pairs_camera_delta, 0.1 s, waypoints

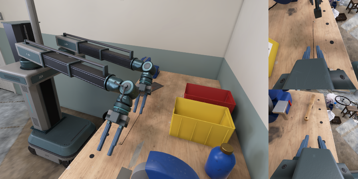R -105 215 542, -36 89 -27, -91 -27 32, 32. L 18 109 769, -27 93 -25, -94 -20 26, 21. Camera 509, 5 -88 -48

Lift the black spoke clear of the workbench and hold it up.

R: position x=+0 y=+7 z=+5 rotation rx=+0.3 ry=+0.1 rz=-0.2 | L: position x=-1 y=+8 z=+4 rotation rx=+0.2 ry=-0.1 rz=-0.1
